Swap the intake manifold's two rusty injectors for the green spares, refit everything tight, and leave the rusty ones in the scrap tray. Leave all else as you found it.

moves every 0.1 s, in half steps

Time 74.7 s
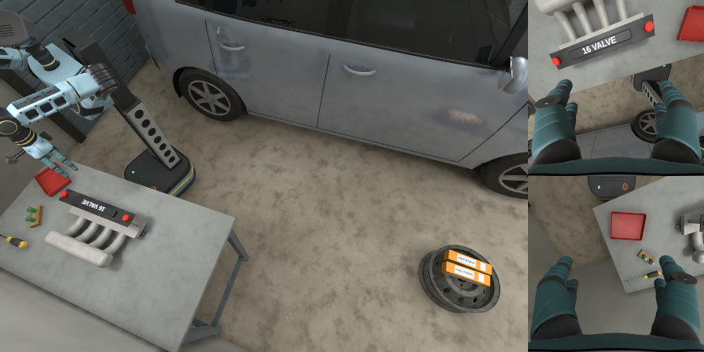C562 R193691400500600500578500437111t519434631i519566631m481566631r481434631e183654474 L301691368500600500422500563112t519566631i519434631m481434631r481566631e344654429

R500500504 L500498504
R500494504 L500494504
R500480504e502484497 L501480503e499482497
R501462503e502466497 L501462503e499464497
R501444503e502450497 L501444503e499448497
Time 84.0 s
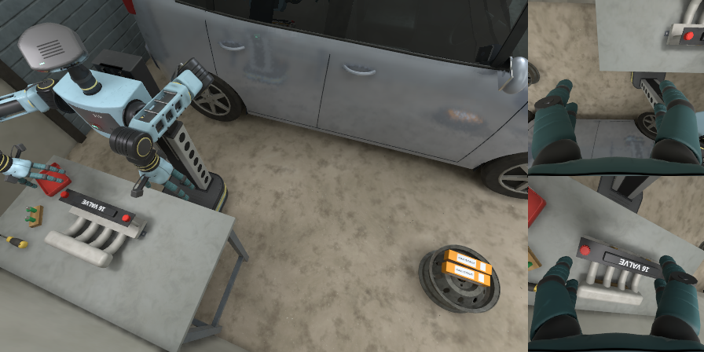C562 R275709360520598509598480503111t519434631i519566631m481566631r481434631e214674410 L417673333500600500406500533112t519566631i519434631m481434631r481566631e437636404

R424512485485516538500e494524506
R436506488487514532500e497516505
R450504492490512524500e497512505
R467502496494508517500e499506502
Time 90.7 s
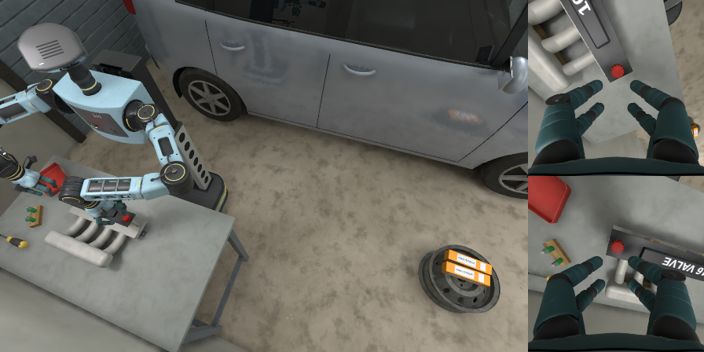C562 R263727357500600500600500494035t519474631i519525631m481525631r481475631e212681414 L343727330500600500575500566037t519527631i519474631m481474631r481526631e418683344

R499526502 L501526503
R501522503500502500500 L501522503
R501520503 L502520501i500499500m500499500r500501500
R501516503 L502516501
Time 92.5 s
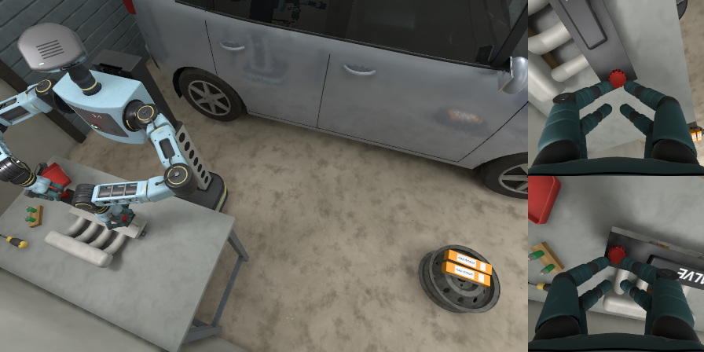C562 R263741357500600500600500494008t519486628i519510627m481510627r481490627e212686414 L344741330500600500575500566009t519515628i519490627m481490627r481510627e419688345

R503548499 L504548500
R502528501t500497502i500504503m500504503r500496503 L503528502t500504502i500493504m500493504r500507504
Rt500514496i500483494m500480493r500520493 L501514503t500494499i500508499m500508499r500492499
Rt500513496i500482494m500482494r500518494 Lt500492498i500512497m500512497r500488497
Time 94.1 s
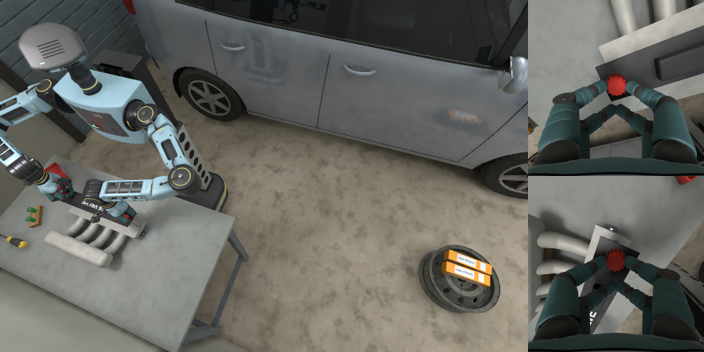C562 R269745362500600500491500600019t519482630i519517630m481505626r481494626e212686413 L344746337500600499423500564020t518519630i519482631m481494627r481506627e421692347

Rt500520492i500469484m500483490r500517490 L498500503t501484494i500526488m500512494r500488494
Rt500521491i500468483m500482489r500518489 Lt501483493i500527487m500513493r500487493
Ri500467482m500481488r500519488 Li500528486m500514492r500486492
R499502502500492500500t499522490i500466481m500480487r500520487 L499500502500492500500t500482492i500529485m500515491r500485491
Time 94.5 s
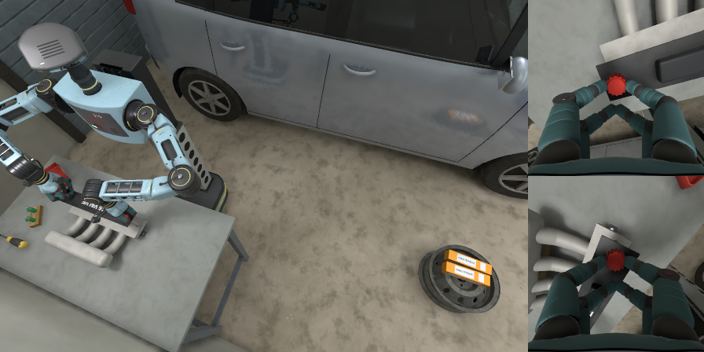C562 R269745362500600500488500599019t519482630i519517630m481505626r481495626e212686414 L344746337500600499421500562020t519518630i519482631m481495627r481506627e420692347

R497502508500458500500m500480488r500520488 L492500505500456500500t500481492i500530484m500516490r500484490
R494502513500416500500t500520492i500469484m500483490r500517490 L486500508500414500500t500482493i500528486m500515492r500485492
R491502518500386500500t500518493i500471486m500485492r500515492 L481500507502382501500t500483494i500527487m500513493r500487493
R488502519500372500500t500517494i500472487m500486493r500514493 L478500505502368501500t500484493m500512493
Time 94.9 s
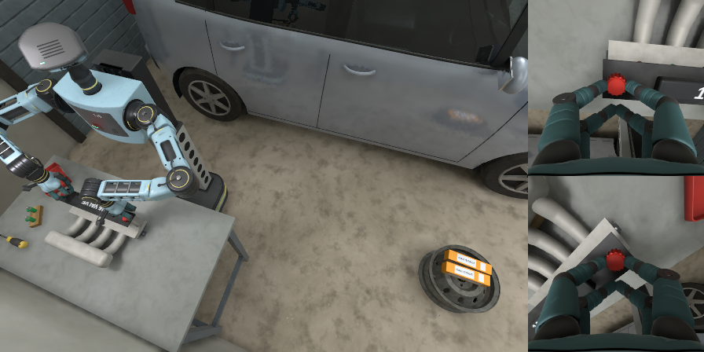C562 R268745364499600500445500584019t519482630i519517630m481505627r481494627e211686415 L342746338500600500402500518020t519518630i519482631m481495627r481506627e419693346

R485502517500368500500t500516494i500473488m500487493r500513493 L477500500502364501500t500484494i500526488r500488494
R483502513500366500500i500474488m500488493r500512493e491490522 L476500497500362500500t500485494i500525488m500511494e479504489
R480502509500366500500t500515494 L479500492499362502500r500489494
R480502506500366500500i500475489m500489494r500511494 L481500488499362502500
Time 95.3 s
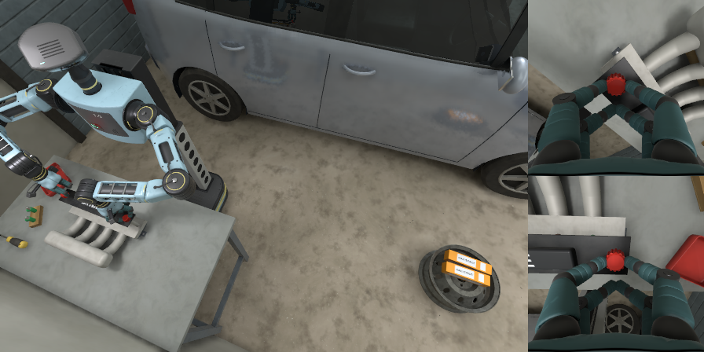C562 R265745366499600499402500522019t519482630i519517630m481505627r481494627e210685418 L339746337500600500419500442020t518518630i519482631m481495627r481506627e415694344

R480502502502366501500t500515495 L483500485499362502500
R479500499502366501500 L487500483502362501500
R480500494502366501500 L491500480502362501500
R482502491502366501500 L497500479499364502500
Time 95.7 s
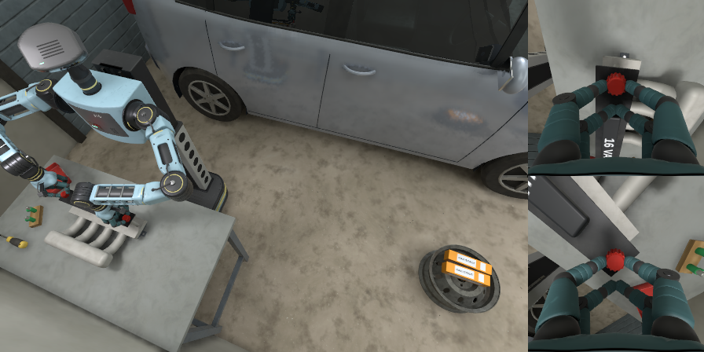C562 R261745365500600499415499448020t519481630i519517630m481505627r481494627e209685421 L337746334500600500485500401020t518518630i519482631m481495627r481506627e413696343

R484502488500366500500e501494498 L501500479499364502500
R488502485500366500500e500490496 L506500480500362500500
R492500483502366501500 L510500480500362500500
R496500481501366503500 L513500482500362500500
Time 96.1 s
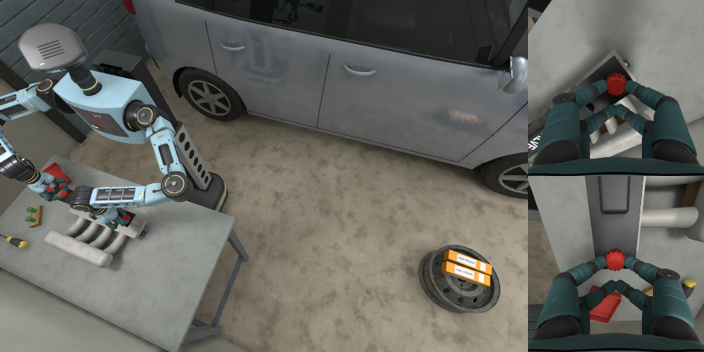C562 R259745363500600499475499403020t519481630i519517630m481505627r481494627e209683421 L338745331500600500560500420020t518518630i519482631m481495627r481506627e413698344

R500500481501366503500 L516500486500362500500t500486495i500524489m500510495e513500506
R502502482499374502500t500511496i500481493m500492496r500508496 L518500490500370500500t500489496i500519492m500508496r500492496
R503502488500408500500t500504499i500493498m500497499r500503499 L513500494500406500500t500496499i500507498m500503499r500497499
R503502495500448500500t500499500i500501500m500501500r500499500 L508500498500448500500t500501500i500499500m500499500r500501500
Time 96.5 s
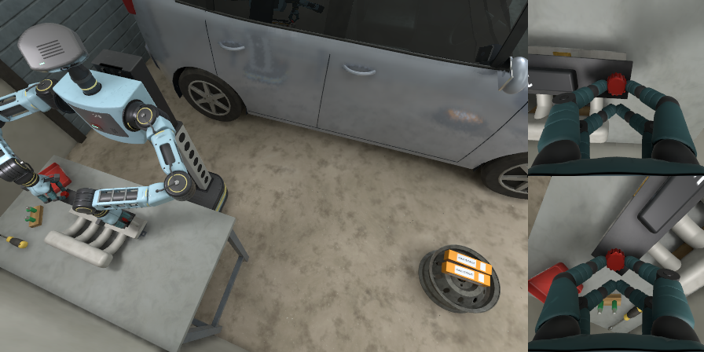C562 R260745360500600499538499407021t519481630i519518630m481506627r481494627e210683418 L340745329500600500597500475021t518519630i519482631m481494627r481506627e415698345

Rt500497500i500503500m500503500r500497500 Lt500503500i500497500m500497500r500503500
R499502502500492500500t500496500i500503500m500504500r500496500 Lt500504500i500496500m500496500r500504500
R499500502i500502500 L502500501500496500500
R501498503500506500500t499500500 L501498503497506501500t500501500m500493501r500507501
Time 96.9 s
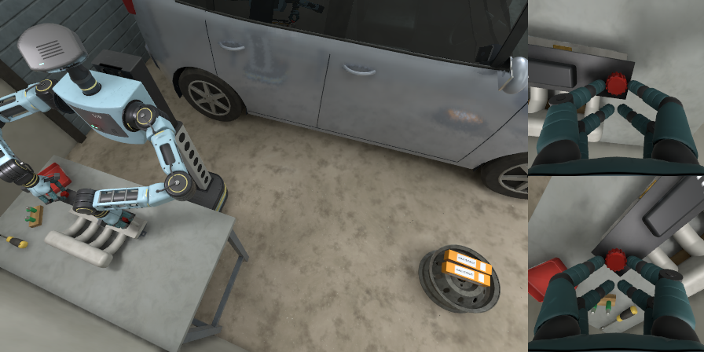C562 R259746359500600500543499410028t519477630i519521631m481510627r481490627e210683418 L340746329500600500598500481029t518523630i519478631m481490627r481510627e415698345

R501498510500546500500t500501500m500508502r500492502 L494498506497546501500t500499500m500490502r500509502
R498498518500594500500m500510503r500490503 L486498510498594499500t500499500m500490503r500510503
R500498523500628500500t500499501i500501501m500510503r500490503 L483500513500630500500t500500501m500492503r500508503
R501498524500644500500m500507502r500493502 L482500517500644500500m500495502
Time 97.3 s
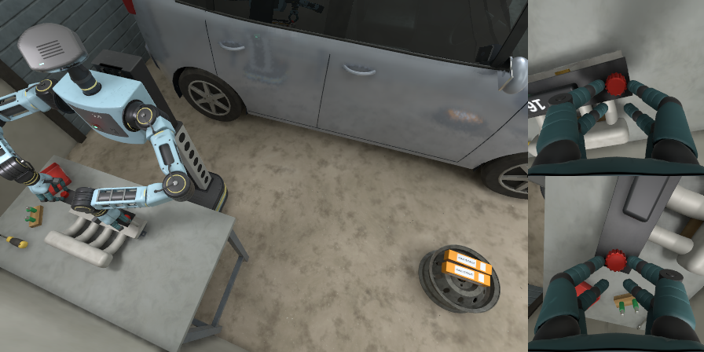C562 R259745362500600499492499400029t519477631i519522631m481519630r481481630e209684420 L338746330500600500575500434029t518523631i519477631m481480630r481520630e414698344

R507500523500648500500i500501500e496500510 L487498520500648500500m500497501r500503501
R512500522500650500500m500503501e497496505 L492498524498650499500
R517500518500650500500 L498500525498650499500m500498500r500502500e499490497
R521498516500650500500r500499500e502504497 L501500524498650499500e501488498
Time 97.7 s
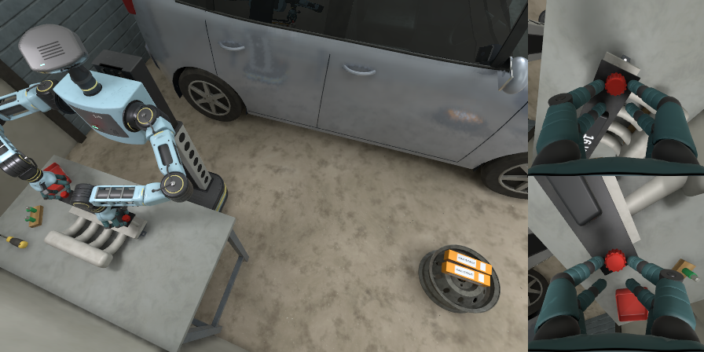C562 R261745365500600500419499441030t519477631i519523631m481522631r481478631e209683421 L337745333500600499498499400029t518523631i519477631m481477631r481523631e413697343

R521498511498650499500m500501500e501506494 L506498525500648500500m500499500
R524500508498650499500 L511500524500648500500e512488503
R525500502498650499500 L516498520500650500500
R524498496501650498500 L518498516498650499500
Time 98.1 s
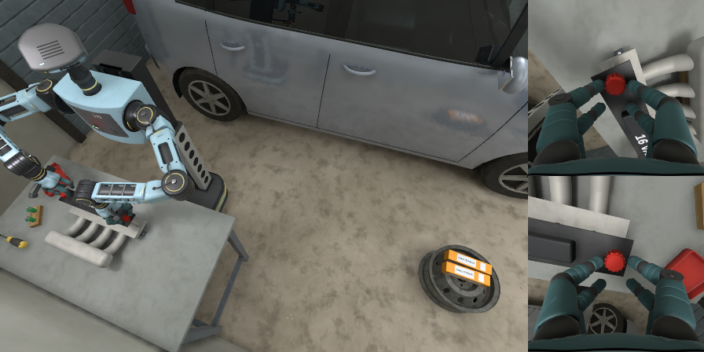C562 R265745366500600499403500524030t519477631i519523631m481523631r481477631e209684419 L338745337499600500422499437029t518523631i519477631m481477631r481523631e414695344

R522500491501650498500 L521500511498650499500
R519500488501650498500 L524500508498650499500
R515500483500650500500 L525500502501650498500
R512498481498650499500 L524500499501650498500
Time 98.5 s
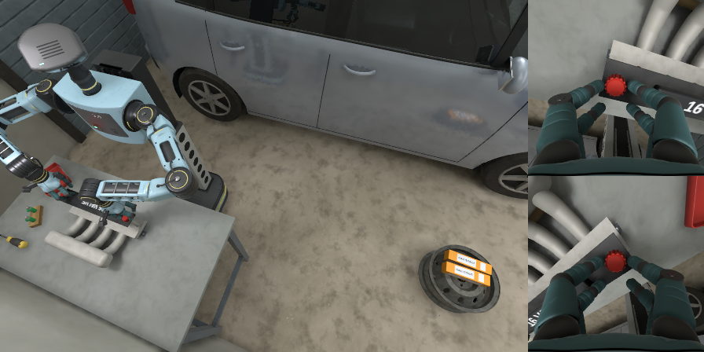C562 R268745364500600500456500590030t519477631i519523631m481523631r481477631e211685415 L342746338500600500402500519029t518523631i519477631m481477631r481523631e418693345

R506498480498650499500 L521500492500650500500
R501498479498648499500 L519498488498650499500
R497500479500650500500 L515498483498650499500e510488504
R491500480500650500500 L512498481498650499500e506486501
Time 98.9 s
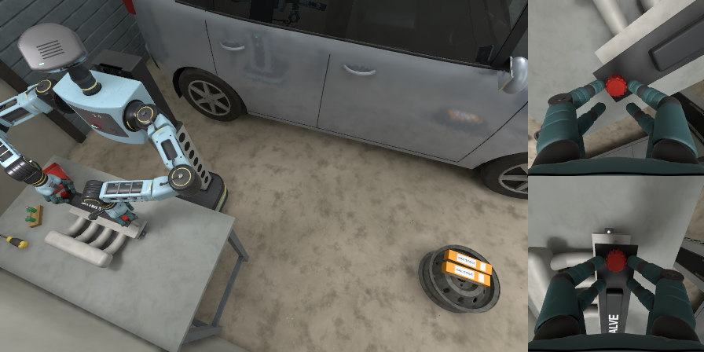C562 R268745360500600499540501592030t519477631i519523631m481523631r481477631e212687413 L345745335500600499451500587029t518523631i519477631m481477631r481523631e421692347

R487500483500650500500 L507500481500650500500e504488500
R482500487500650500500 L503500481500650500500e497492498
R479498492498650499500 L497498479500650500500e492494495
R479498496498648499500t500506500i500496500m500495500r500504500 L492498479498650499500t500494500i500505500m500505500r500496500e486494491
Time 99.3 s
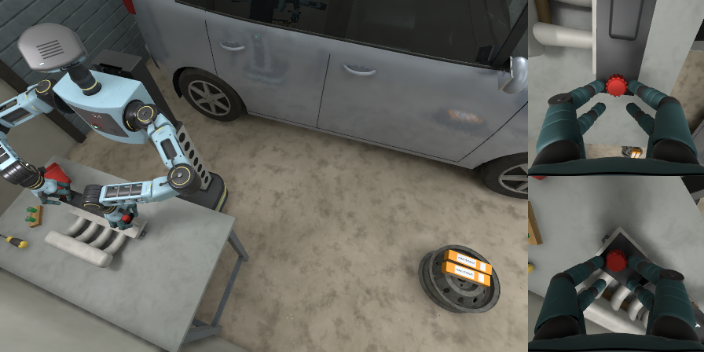C562 R265745357500600499596501528030t519477631i519523631m481523631r481477631e213688413 L345746332499600500535500594029t518523631i519477631m481477631r481523631e421690347

R477498502498648499500 L487498483498650499500
R478500505501642498500t500506500i500496500m500495500r500504500 L485500486498642499500t500499499r500496500
R485500505501602498500t500500499i500501500m500496500r500504500e497500508 L489500491498600499500t500500499i500499500m500505500r500496500
R492500502500556500500t500504499i500495499m500496499e498496503 L494500494500554500500t500497499i500501500m500501500r500499500
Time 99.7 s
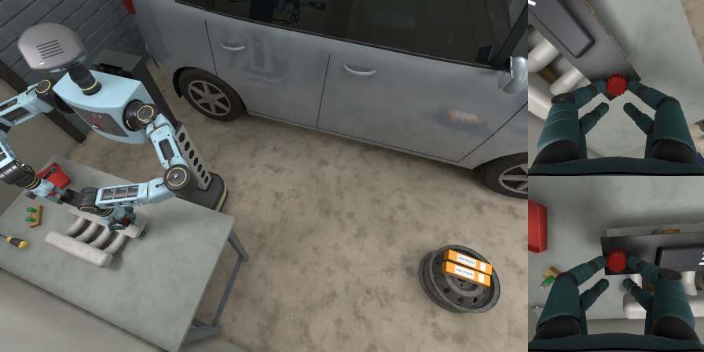C562 R262745357500600500591500457024t519481631i519521631m481517631r481482631e212689415 L343746329500600500588500547026t519522631i519480631m481483631r481518631e419689345

Rt500510496i500486495m500488495r500512496 Lt500490498i500510497m500508497r500492497
Rt500516494i500477491m500480491r500519492 Lt500485495i500520493m500516493r500483493
Rt500517493i500476489m500480490r500519490 Lt500484494i500522491m500519492r500481492
Rt500517493i500476489m500487493r500513493 Lt500483493i500524489m500516492r500484492
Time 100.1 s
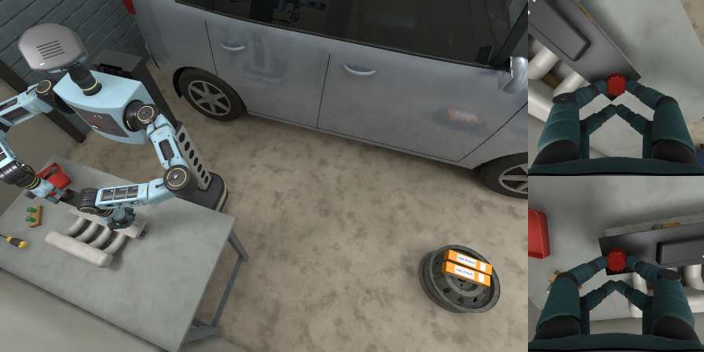C562 R261746357500600499588500453020t518483631i519519631m481505626r481494626e211688415 L343746329500600500591500542020t519519631i519482631m481495626r481506626e418690345

R506498501500474500500i500476490m500490495r500511495 L504498505500474500500m500510495r500491495
R513498499500428500500 L509498508500428500500r500491496
R520498498500386500500 L513498513500386500500
R523498500500362500500 L514498518499362502500
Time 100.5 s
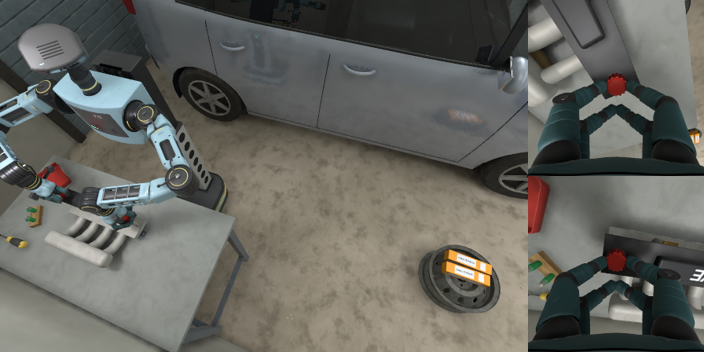C562 R263746357500600499600500494020t518483631i519519631m481505626r481494627e212688414 L345746330500600500566500575020t519519631i519482631m481495626r481506626e420690346

R525498506500354500500 L512498522499352502500
R523498512500350500500e505492489 L506498525499350502500e508500505
R521498516499350502500e501488494 L501498524502348501500
R516498520499350502500 L496498526502348501500
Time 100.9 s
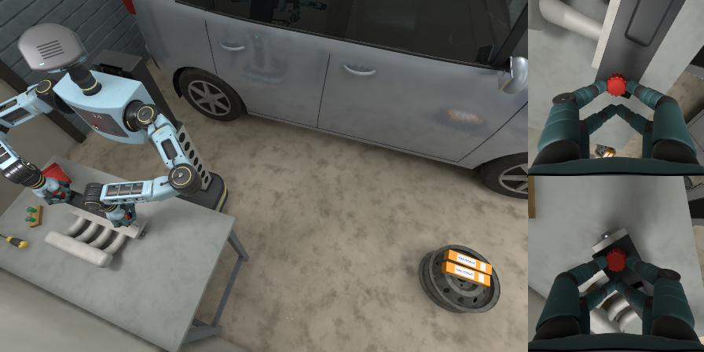C562 R267746358500600499570501572020t519483631i519519631m481505626r481494627e213687413 L346746334500600500486500599020t518519631i519482631m481495626r481506626e421690347

R511498524501350503500 L492498524502348501500
R507498526502352501500 L486498522500348500500
R502498527502352501500 L482498517500348500500
R497498527500350500500 L480496513499350502500
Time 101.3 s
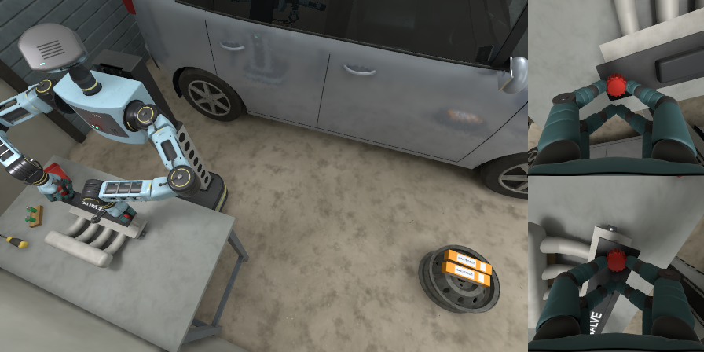C562 R269746362500600500491500600020t518483631i519519631m481505626r481494627e212687413 L344746337500600500415500553020t518519631i519482631m481495626r481506626e420692346

R491498525499350502500 L478498509499350502500
R486498522499350502500e490488520 L476498504499350502500e478508491
R483498520499352502500 L475498498500348500500e477504488
R479498515499352502500 L475496494500348500500
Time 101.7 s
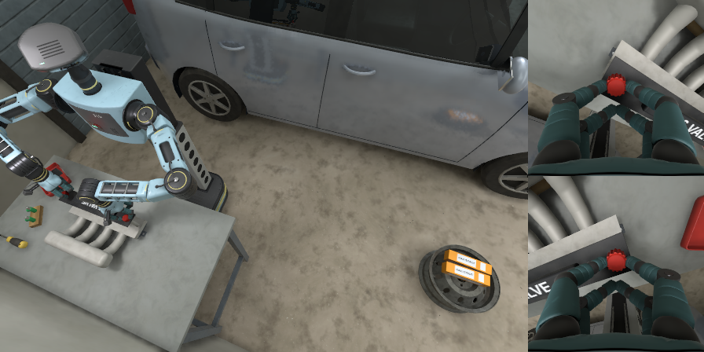C562 R267745365500600499418501557020t518483631i519519631m481505626r481494627e211685417 L340746338500600500405500470020t518518631i519482631m481495626r481506626e417694345

R476498511499352502500 L479496489500348500500
R475498506501350503500 L482496484499350502500
R474498500501350503500 L486496482499350502500
R475498494499352502500 L491498480499350502500
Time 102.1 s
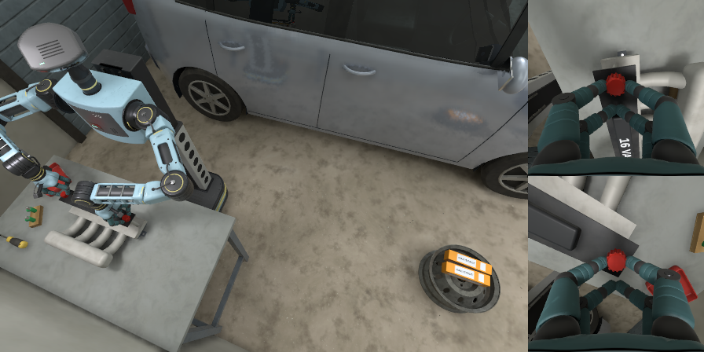C562 R263745366500600500403500474020t518483631i519519631m481505626r481494627e209685420 L337745335500600500462500408020t518518630i519481631m481495626r481506626e413695344

R478496491500352500500e500492504 L497498479499350502500
R481496486500352500500e501492498 L502496478500350500500
R486498482499350502500e503492492 L507496478500352500500
R489498479499350502500e502492489 L510496480500352500500
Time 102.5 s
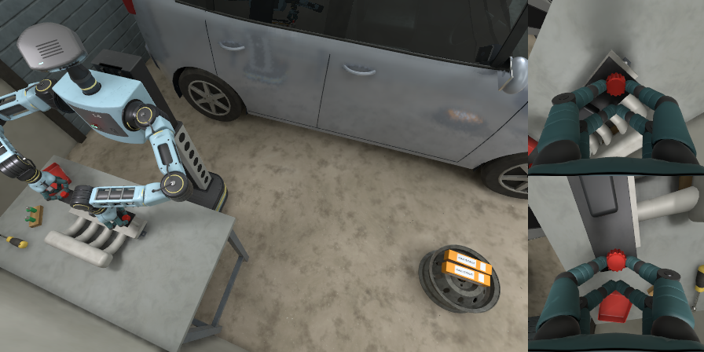C562 R260745364500600500457500410020t518483631i519519631m481505626r481494627e209684421 L337745331500600500546500411020t519518630i519481631m481495626r481506626e413697344

R495496478499350502500 L515496483500352500500e510502504
R500496477499352502500 L517498487500350500500
R503496481500376500500t500509498i500488496m500495498r500505498 L517496492500376500500t500492498i500513496m500505498r500495498
R503498488500422500500t500501500i500501500m500499500r500499500 L512496496500420500500t500499500i500499500m500499500r500499500
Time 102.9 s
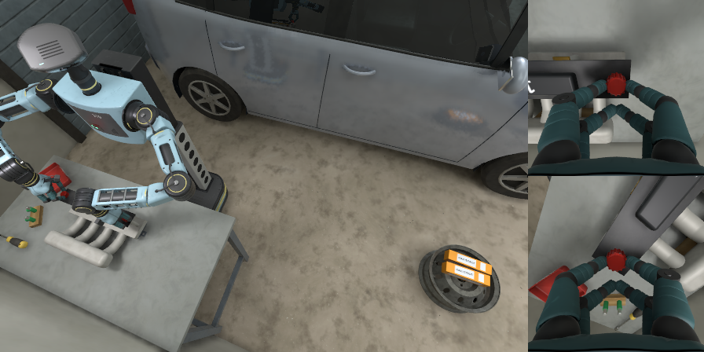C562 R259745360500600500534500406021t518482631i519519631m481506627r481494627e210683418 L340745329500600500595500470021t519519631i519481631m481494627r481507627e414698345

R503498495500462500500t500498500i500502500m500502500r500498500 L506498499500462500500t500502500i500498500m500498500r500502500
Rt500496499i500504500m500504500r500496500 L502498501500486500500t500504500i500496500m500496500r500504500
R500498504498520499500t500496499i500504500m500504500 L498498503500520500500r500504500
R497498512498570499500i500502500r500497500 L490498508500570500500
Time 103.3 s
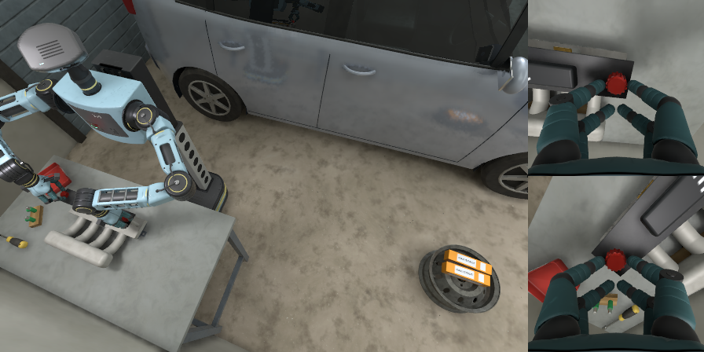C562 R260745360500600499537499407029t519478630i519523631m481509627r481490627e210683418 L340745329500600500596500473029t519523631i519478631m481491627r481510627e415698345

R499498521500614500500t500500501i500499500m500508502r500492502 L485500512500614500500t500500499m500492502r500508502
R500500526500638500500t500500501i500499500m500510503r500491503 L483500515498638499500t500500499m500490503r500509503
R506500525500646500500m500510503r500491503 L486500519498646499500t500501500m500490503r500510503
R509500522500650500500m500508502r500493502 L488498523498648499500t500501501m500492503
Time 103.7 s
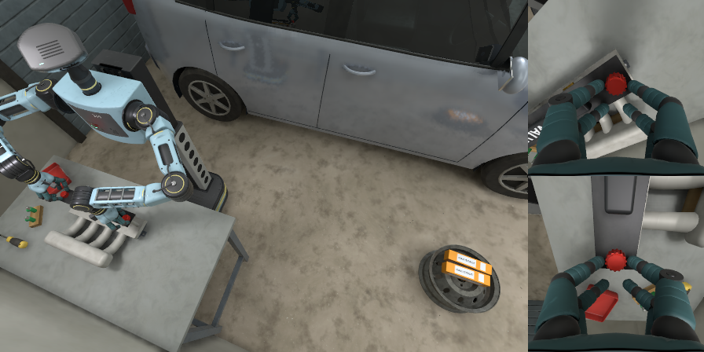C562 R260745363500600499461499408029t519477631i519523631m481519630r481481630e209684420 L337745331500600499550500413030t519523631i519477631m481481629r481519630e413697344

R513500520500650500500i500501500 L494498525500650500500r500505502
R517500518499650497500m500503501e499498502 L498498525500650500500m500497501r500503501
R522498514498650499500r500498500e501498494 L504500524500650500500e507488500
R524498508498650499500 L511500524500650500500m500499500
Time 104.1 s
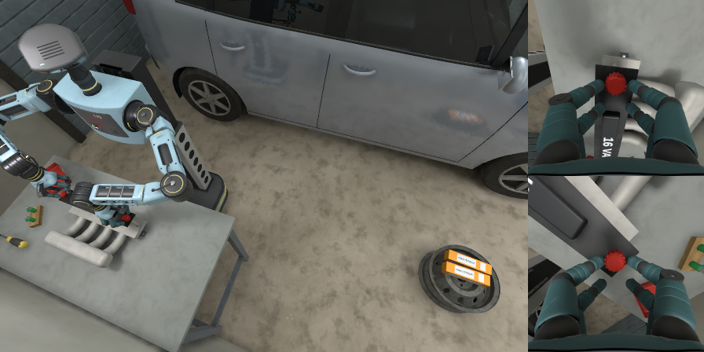C562 R262745366500600499404500470030t519477631i519523631m481522631r481478631e209684421 L337745335500600500466500406030t519524631i519477631m481478631r481523631e413696343

R526498504500650500500 L515498521498650499500
R524500499501650498500 L517498518498650499500
R523498493501650498500 L519500514498650499500
R521498489498650499500e510506476 L522500509500648500500
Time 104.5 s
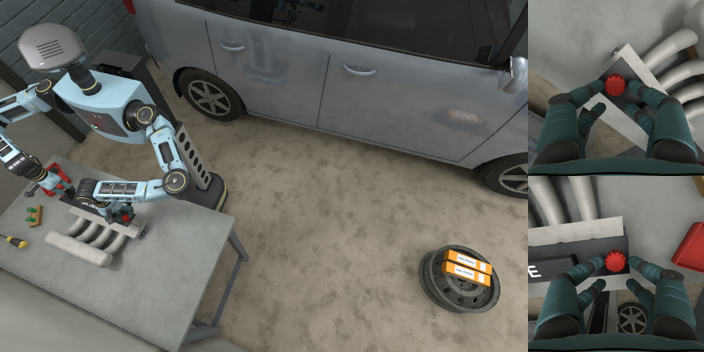C562 R266745365500600500416500554030t519477631i519523631m481523631r481477631e210685418 L340745338500600499406499466030t519524631i519477631m481477631r481523631e416694344

R516500486498650499500e508500479 L525500506501648498500
R513500482500650500500 L526498500501650498500
R508498479500650500500 L522498495498650499500
R504498479500650500500 L521498489500650500500
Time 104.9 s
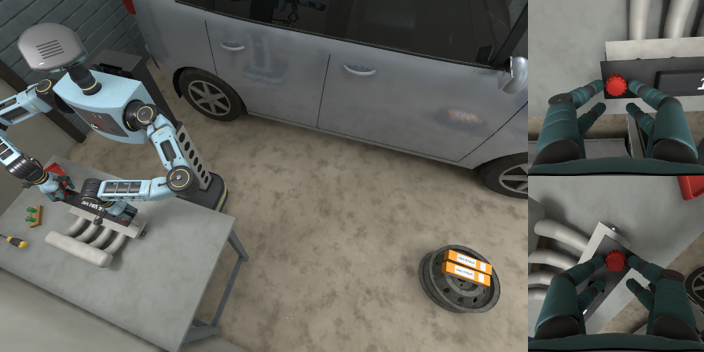C562 R268745362500600500487500599030t519477631i519523631m481523631r481477631e212686414 L343745337500600500413500549030t519524631i519477631m481477631r481523631e419692346

R498498480498650499500 L516500486500650500500
R494500480498648499500 L515500483500650500500
R490500482498648499500e503502495 L510500480498650499500e504488500
R485500486500650500500 L506498480498650499500e499484497
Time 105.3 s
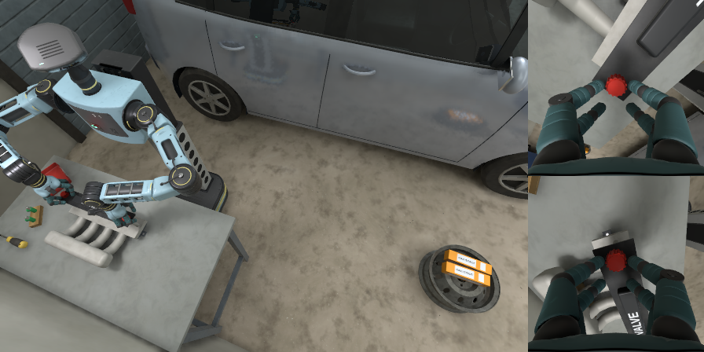C562 R267745358500600499567501574030t519477631i519523631m481523631r481477631e213687412 L346745334500600500482500598030t519524631i519477631m481477631r481523631e421691347

R480498490500650500500 L499498478498650499500
R478498493500650500500 L494498480500648500500
R478498498498650499500t500505500i500495500m500495500r500504500 L490498482500650500500t500494500i500505500m500505500r500495500
R477500502498650499500 L486498484498650499500
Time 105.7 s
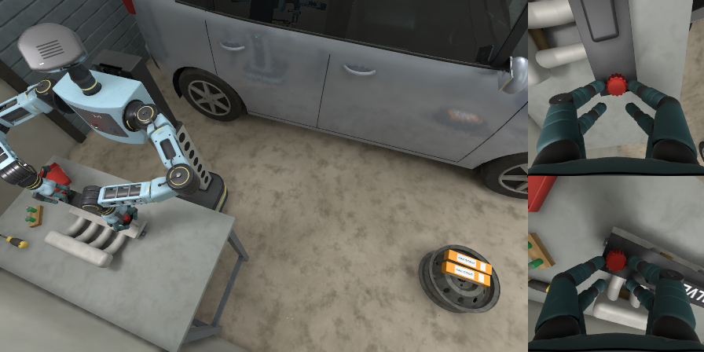C562 R264745357500600499600500496026t519479631i519522631m481521631r481478631e212688413 L345745330500600500563500578026t519521631i519479631m481479631r481521631e420689346

R481500504498624499500t500506500i500495500m500495500r500504500 L486498489498624499500t500494500i500505500
R490500505501576498500t500500499i500501500m500496500r500504500 L490498494498578499500t500498499i500501499
R495498504500534500500i500501500r500504500 Lt500492497i500510496m500508497r500492497
Rt500507498i500490497m500493498r500507498 L500500500t500486494i500519492m500517493r500483493
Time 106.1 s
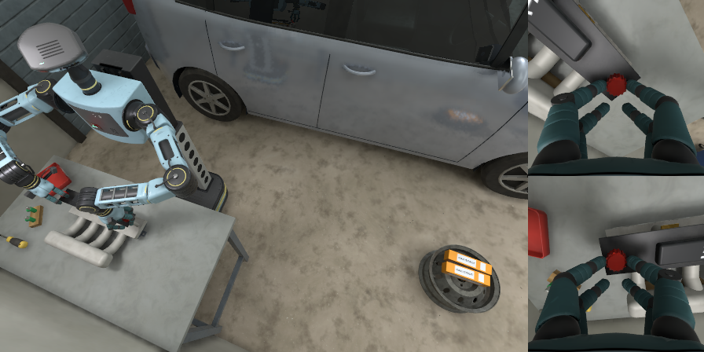C562 R262745357500600500589500454025t518480631i519521631m481516631r481483631e211689415 L343745329500600500590500543023t519520631i519481631m481485630r481515630e418689345

Rt500514495i500481493m500485493r500515494 Lt500482493i500525489m500522490r500478490
Rt500518493i500474489m500479489r500520490 Li500524490m500516492r500484492
R502500501500492500500m500483491r500516492 L502498501500492500500m500510495r500490495
R510498499500452500500m500489495r500510495e504494490 L507498504500452500500i500524490
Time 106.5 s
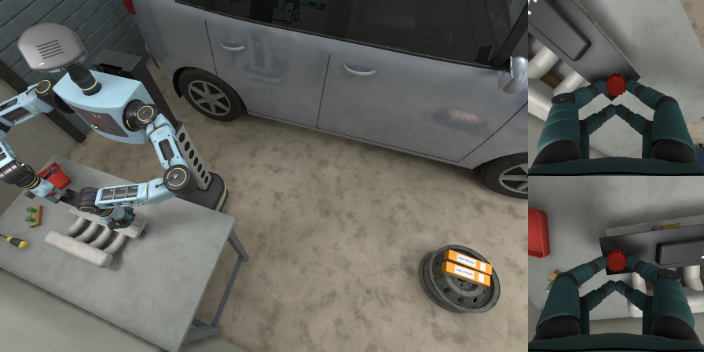C562 R262745357500600499590500456020t518483630i519519631m481505626r481494626e211689415 L343745329500600499589500545021t519519631i519482630m481494626r481506626e418689345

R515498498500406500500e507492485 L512498510502406501500
R522498499500372500500e505488484 L514498516501370503500
R524498503500358500500 L513498520499354502500
R524498508500352500500 L509498522500350500500e508506505
